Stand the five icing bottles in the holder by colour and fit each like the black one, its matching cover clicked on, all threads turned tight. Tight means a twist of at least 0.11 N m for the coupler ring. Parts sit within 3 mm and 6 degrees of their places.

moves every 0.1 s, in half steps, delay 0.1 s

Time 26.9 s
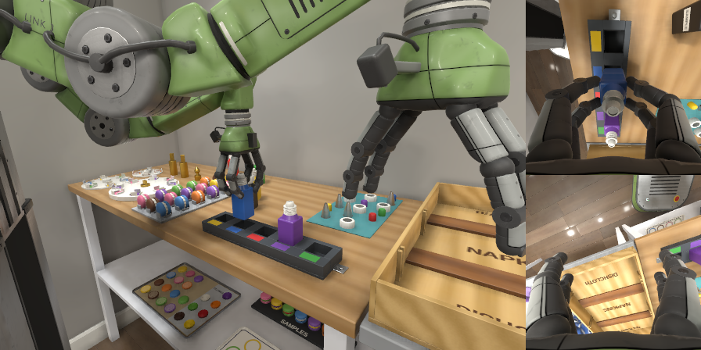C515 R539528314499600500449500586126t518426647i518574647m482574647r482426647e468493327 L487553405500600500564500577034t519524646i518474646m482476646r482525646e413511413

L496502500
L495500502
hold
hold
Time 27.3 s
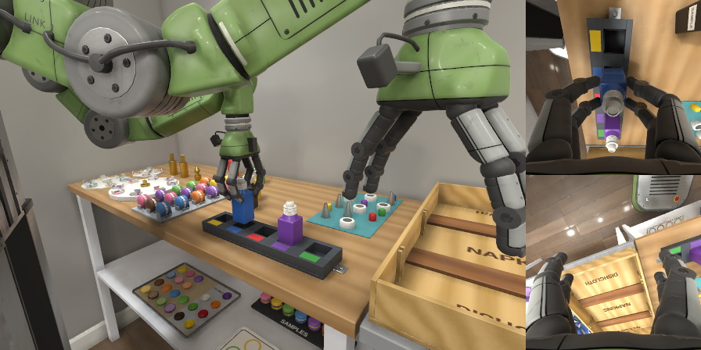C515 R539528313500600500449500586126t518426647i518574647m482574647r482426647e468493327 L487553405500600500564500577034t519524646i518474646m482476646r482525646e413511413

L498514499
L499528497501502498500
L498536499
L498532499
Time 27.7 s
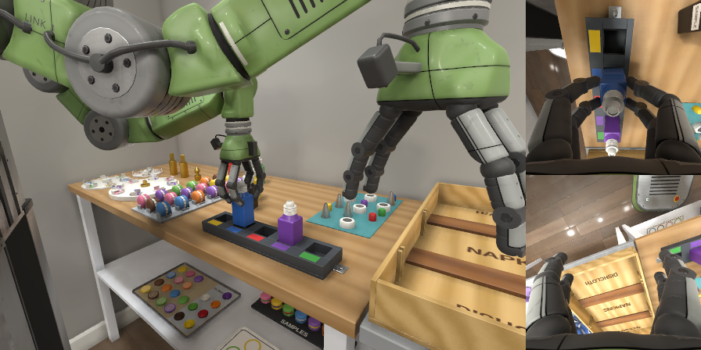C515 R539528314499600500449500586126t518426647i518574647m482574647r482426647e468493327 L487557405500600501565499576034t519524646i518474646m482476646r482525646e412513413

L497522501500500500500
L497510501
hold
hold
